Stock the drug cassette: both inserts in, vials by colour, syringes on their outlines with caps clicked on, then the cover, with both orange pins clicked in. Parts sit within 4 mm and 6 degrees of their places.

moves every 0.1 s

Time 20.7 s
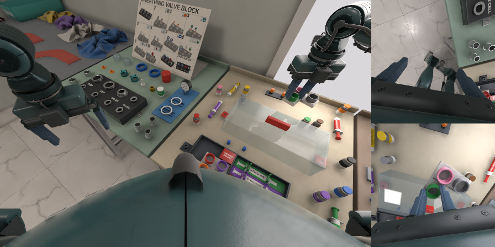C552 R584583344501600500600499491029e619531278 L429581306500600500592500540110e366531265 E500552

R438499472500494501500
R438500472499494501500e490494514
R438499472499494501500
R439498472499494501500
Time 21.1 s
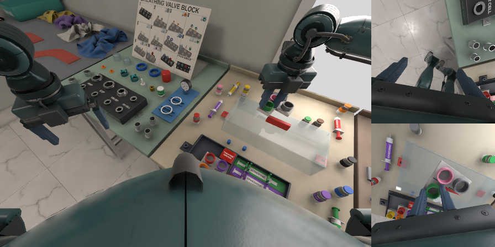C552 R556581331501600500600499501029e615529283 L429581306500600500592500540110e366531265 E500552

R438499472500494501500
R439499472500494501500
R439499472500494501500
R439499472499494501500
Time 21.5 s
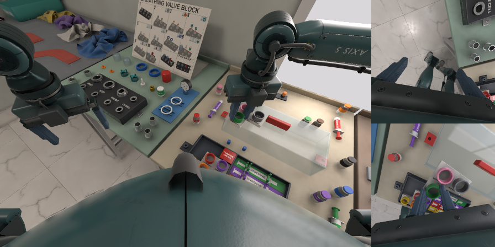C552 R534581321501600501600499509029e604527295 L429581306500600500592500540110e366531265 E500552

R440503472499494501500e456495532
R444510474500495501500e453499529
R454527478500496501500e460508523
R468541484500496501500e469520516
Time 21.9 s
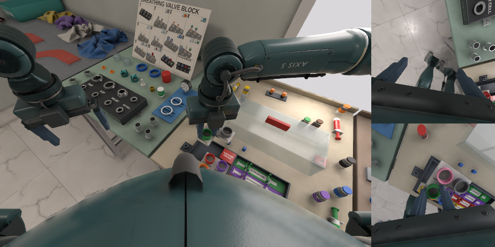C552 R509589309501600500599499517029e586528307 L430581306500600500592500540110e366531265 E500552

R483539492
R494529497
R499516499500500500500
hold
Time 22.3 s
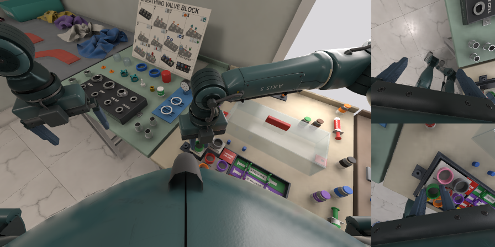C552 R506600308500600500598500518029e581535310 L429581306500600500592500540110e366531265 E500552

hold
hold
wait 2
R501502501
R501504501500499500500
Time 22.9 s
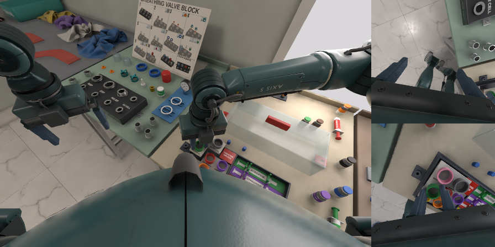C552 R506600308500600500598500518029e581535310 L429581306500600500592500540110e366531265 E500552

R501505501
R501505500
R500506500
R500506500
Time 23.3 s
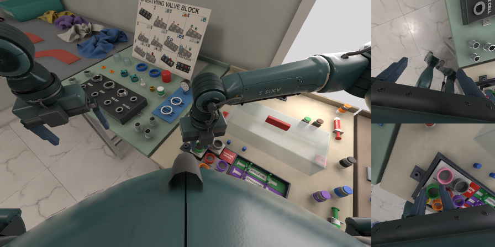C552 R507603308500600500598500519029e581536310 L429581306500600500592500540110e366531265 E500552

R500505500
R500505500
R500505500
R500506500
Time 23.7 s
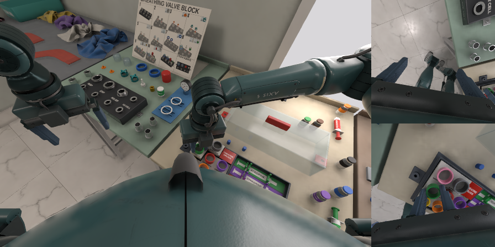C552 R507604308500600500598500519029e581538310 L429581306500600500592500540110e366531265 E500552

R500506500
R500505500
R500505500
R500505500
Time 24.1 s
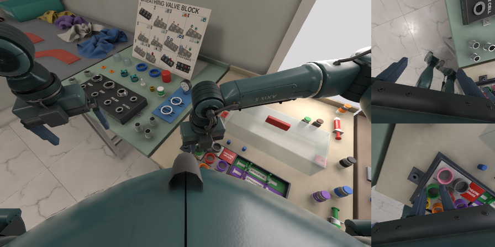C552 R507607308500600500598500519029e580539310 L429581306500600500592500540110e366531265 E500552

R500505500
R500505500
hold
hold
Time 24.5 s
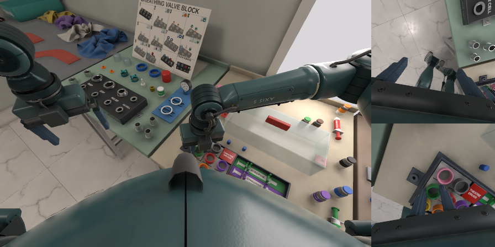C552 R507609308501600500598499519029e580540310 L429581306500600500592500540110e366531265 E500552

hold
R500501500500500501510
hold
hold
hold
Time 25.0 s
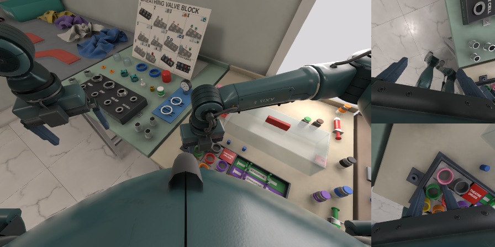C552 R507609308500600500598500519039e580540310 L429581306500600500592500540110e366531265 E500552

hold
hold
R500490500
R500480503500499500503
R500473516500494500500
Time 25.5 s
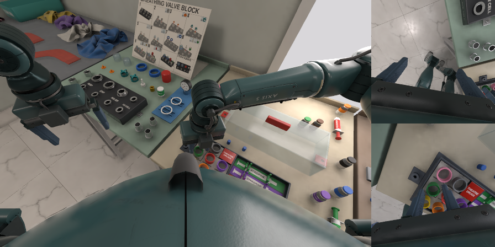C552 R507605308500600500598500519042e581538310 L429581306500600500592500540110e366531265 E500552

R500474530500488499500
R500482544500482499500
R500491551500479500500
R501496552500479500500
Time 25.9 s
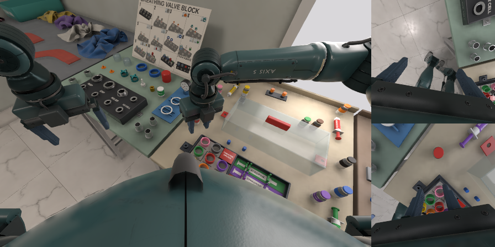C552 R506597322500600500592500538042e580534310 L429581306500600500592500540110e366531265 E500552

R500497548501480500500
R499497537501484500500
R500498524501490500500
R500499512501495500500
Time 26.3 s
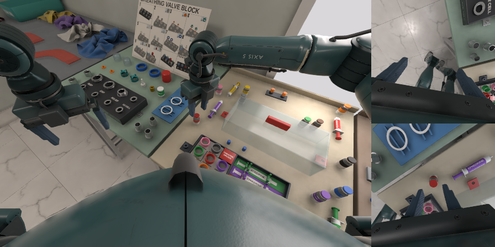C552 R506595341500600500579500561042e575534311 L429581306500600500592500540110e366531265 E500552

hold
hold
R500500500
R500502500500500500493
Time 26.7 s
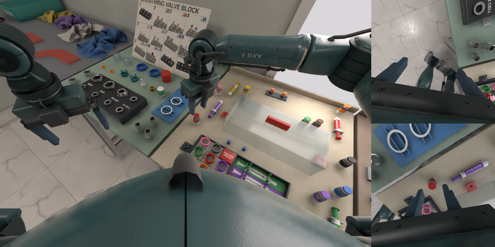C552 R506595342500600500578500562042e575534312 L429581306500600500592500540110e366531265 E500552

R499508499
R498516498
R498521499
R499524499
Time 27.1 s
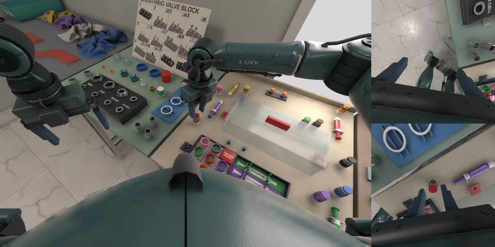C552 R506601341500600500578500562035e574537312 L429581306500600500592500540110e366531265 E500552

R500522500e496507501
R500517499
R500508500
hold
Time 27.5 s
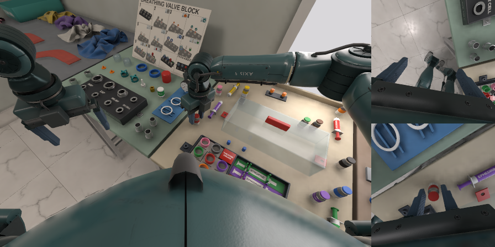C552 R506609341500600500578500562035e573540312 L429581306500600500592500540110e366531265 E500552

hold
R501500500500500500483
hold
R500500500
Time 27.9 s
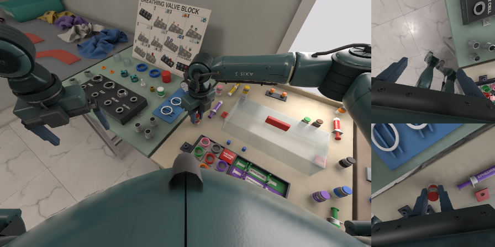C552 R506609341500600500578500562024e574540312 L429581306500600500592500540110e366531265 E500552

hold
hold
hold
R500490500
R501480497500498500500
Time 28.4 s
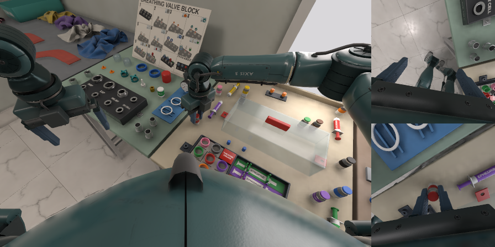C552 R506607341500600500578500562023e574540312 L429581306500600500592500540110e366531265 E500552

R503470487500489500500
R506469474500480500500
R509478462500470499500
R511493453499463499500
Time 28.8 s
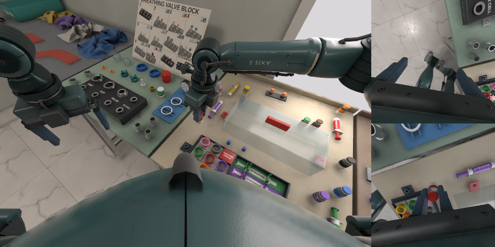C552 R508596331500600501559499581023e580534310 L429581306500600500592500540110e366531265 E500552

R512502448499460500500
R512505448499460500500
R511505454499464500500
R509504460499469500500
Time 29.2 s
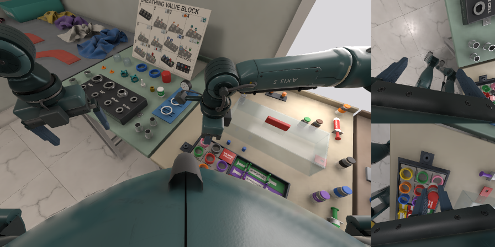C552 R513597311500600500506500600023e588534307 L429581306500600500592500540110e366531265 E500552

R507503471500477500500
R504502481500486500500
R502501491500493500500
hold
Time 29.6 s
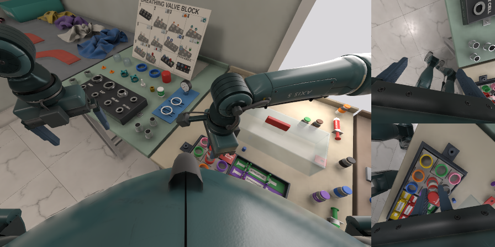C552 R515598302500600500482499598023e590535305 L429581306500600500592500540110e366531265 E500552

R500500500
hold
hold
R500502500
R500504499
